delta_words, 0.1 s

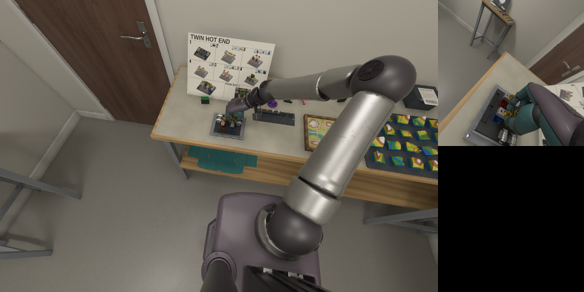R 66 707 510, -3 100 1, -98 -4 21, 3, tips 12 33 124, 17 58 126, 6 44 74, -10 41 66, -21 39 59. Base. Camera 791, 0 88 47, 100 0 0

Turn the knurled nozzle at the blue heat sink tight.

R right 0 close 3t505503499i499498499m500500499r500500500l500500500 B500500500
